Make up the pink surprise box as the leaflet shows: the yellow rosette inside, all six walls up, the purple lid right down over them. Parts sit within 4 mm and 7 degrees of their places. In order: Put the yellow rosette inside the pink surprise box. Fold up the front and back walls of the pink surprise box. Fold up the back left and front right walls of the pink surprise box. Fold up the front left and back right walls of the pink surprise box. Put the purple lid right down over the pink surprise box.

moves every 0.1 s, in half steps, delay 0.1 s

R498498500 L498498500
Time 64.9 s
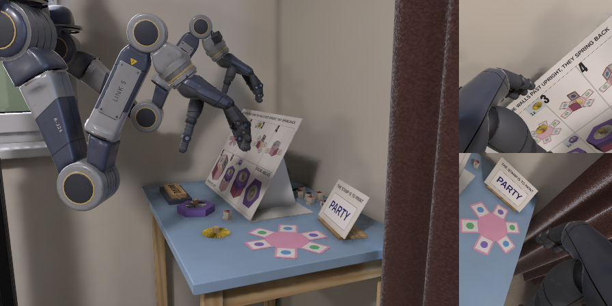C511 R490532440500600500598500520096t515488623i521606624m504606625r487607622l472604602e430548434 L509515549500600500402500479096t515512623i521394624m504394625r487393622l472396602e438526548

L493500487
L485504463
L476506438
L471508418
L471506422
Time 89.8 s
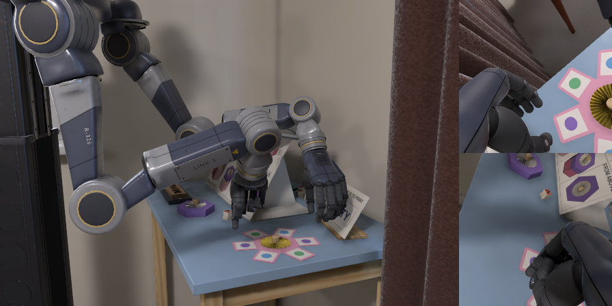C511 R500577451487599490497509600000t521544580i517548625m506543574r490540566l478539560e442552415 L548575463499600508480492598036t515479624i521428625m504427625r488427622l473425609e478536516

R480520526494482501500 L516504501502506498500
R491508509498494500500
hold
R498500500 L498498500
hold
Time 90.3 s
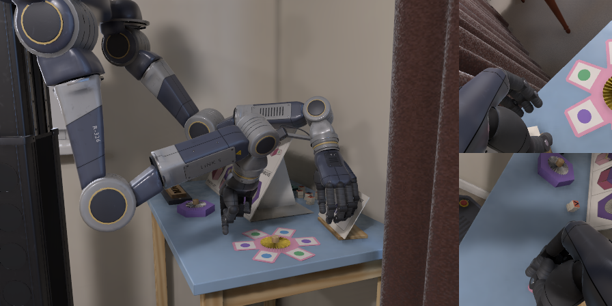C511 R496582456487597481481516597000t521544580i517548625m506543574r490540566l478539560e444552416 L553576463500600509486491599036t515479624i521428625m504427625r488427622l473425609e482532515

hold
Li500499500
R498498500 Lt515494500i500489501m500495502r500499500
Lt540474492i502467496m499479504r499488501l499496500
Lt551453477i504447486m499444495r498470500l494482497
Lt537439461i505444474m500431479r496441486l491469490
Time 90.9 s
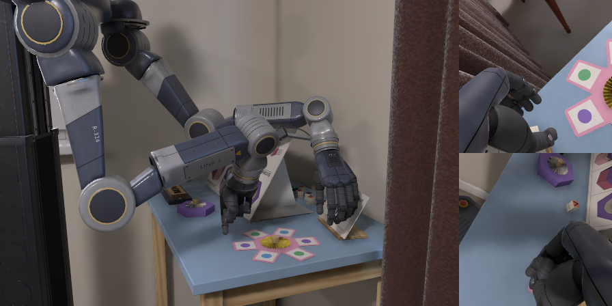C511 R496582457487597482481516597000t521544580i517548625m506543574r490540566l478539560e444552416 L553576463501600509485491599039t532472624i522416626m504420627r487425622l472424609e482532515

Lt502438454i503461476m501445474r496443477l490462480
Lt488460469i502482485m501473481r498466482l493471481
Lt488482486i500496497m500495496r499488490l498489492
Lt495498500i496511511m500510508r500497497l500497497
Lt498514509i491540526m499549521r500519512l501508506
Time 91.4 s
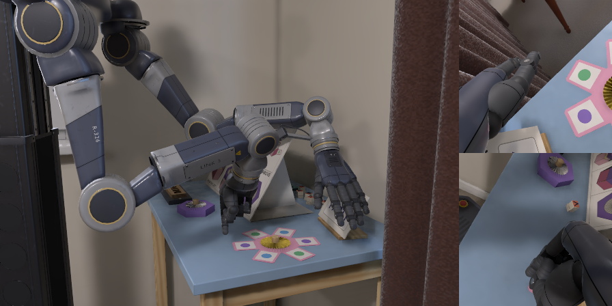C511 R496582457487597482481516597000t521544580i517548625m506543574r490540566l478539560e444552416 L553576463501600509485491599029t559398574i527358599m504349605r483360603l461380589e482532515

Lt490528514i491571527m500591501r504571513l504538514
Lt478541509i495578514m502589468r507596480l513572496
Lt468545496i499551502m503556453r506575454l515569466
Lt476531493i500523497m502518467r504531453
Lt485519496i500507498r501505477l504510474
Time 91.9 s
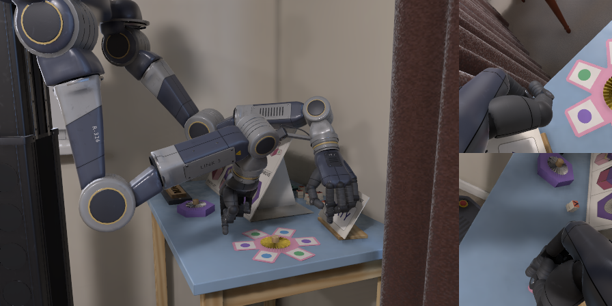C511 R496582457487597482481516597000t521544580i517548625m506543574r490540566l478539560e444552416 L553576463501600509485491599000t537437587i517442627m506452590r489455591l472452589e482532515

Lt494505498m500501494r500500492l504500493
R498500500 L498502500t497503499i501505498r500500497l502500495
R500508500 L496516500i501504499l501499496
R502520502 L494532499
R504526502 L494542499i500501500
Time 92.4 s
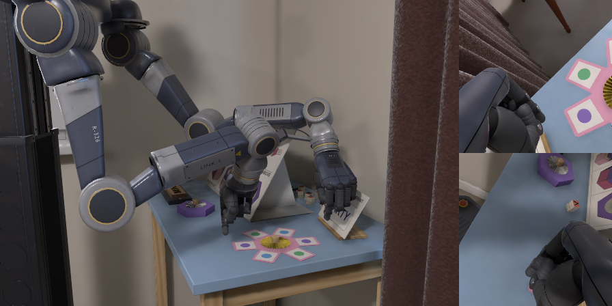C511 R496582457487597482481516597000t521544580i517548625m506543574r490540566l478539560e443552416 L553577463501600509485491599000t522455581i517451625m506456575r490460567l478462561e482532515

R504526502 L492544499
R504522500 L490540499
R504518500 L490532499
R502512500 L494520501
R502508502 L494510501
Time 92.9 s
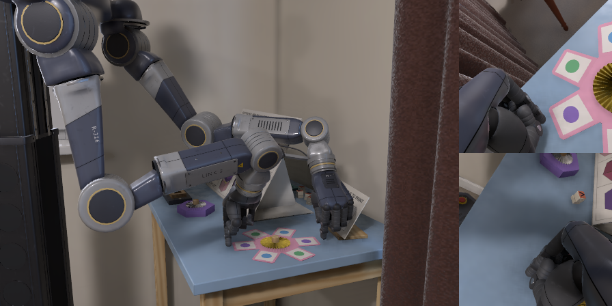C511 R498589457487597482481516597000t521544580i517548625m506543574r490540566l478539560e443552416 L551589462500600509485491599000t521456581i517452625m506456575r490460566l478461560e480534514

R504504502 L492504501
R506502499 L490502499
R508502499 L490502499
R508502501 L488500499
R506500501i500503501
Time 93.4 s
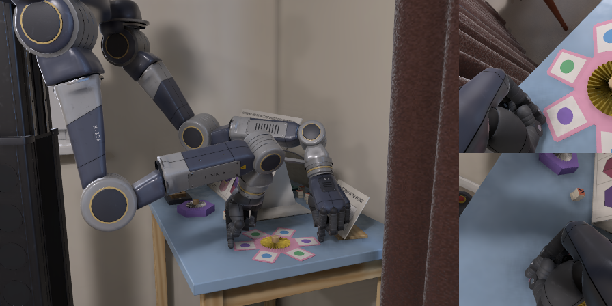C511 R499590457487597482481516597000t521544580i517546624m506543574r490540566l478539560e445551416 L550590462501600509485492599000t521456581i517453624m506456575r490460566l478461560e479536515

R504496500i499504501 L494498501
R504494500 L494494501
R502492500 L494492501
R502486502i499504502 L492490501
R504482502i499505502 L490486501
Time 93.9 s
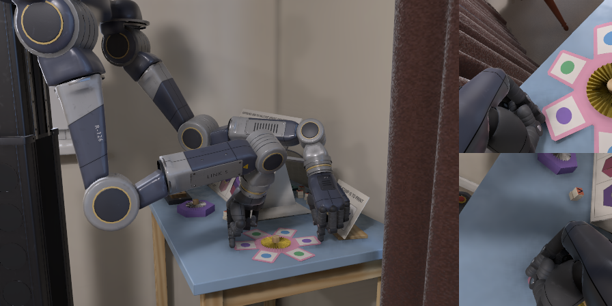C511 R499589457487597481481516597000t521544580i517549625m506543574r490540566l478539560e445551416 L549589462501600509485492599000t521456581i517451625m506456575r490460566l478461560e478536515

R506480501i499503501 L488484499i500502499
R508480501i500498499 L488484499
R510478501i500499500 L484482499i500503499
R514476501i500499500 L482482500
R516478503 L480482500i500503499
